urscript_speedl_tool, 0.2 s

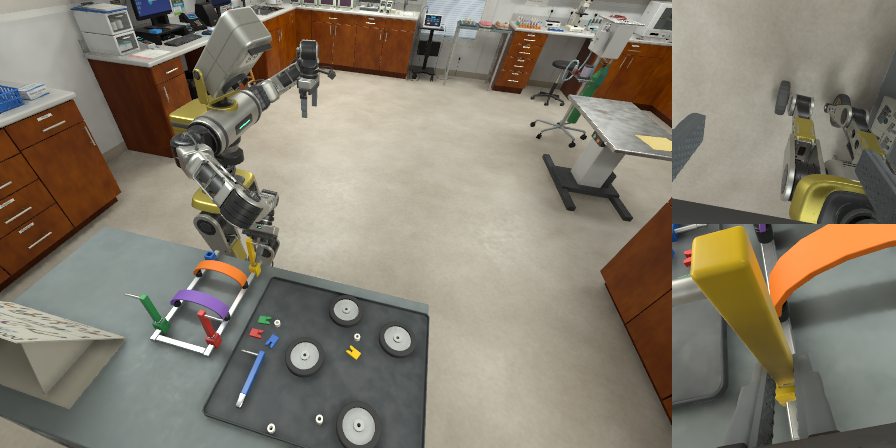R -241 810 701, -19 68 -71, -97 0 25, 15. L -82 495 1218, 0 100 0, -26 0 -97, 110. Base. Camera 883, 3 67 74, 100 -5 0

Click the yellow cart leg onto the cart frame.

speedl(in_tool([-0.001, -0.004, 0.003, 0.00, 0.00, 0.00]), a=5) # right
rq_move(181) # right
speedl(in_tool([0.000, 0.000, 0.000, 0.00, 0.00, 0.00]), a=5) # left
rq_move(0) # left
set_base([0.000, 0.000, 0.00])
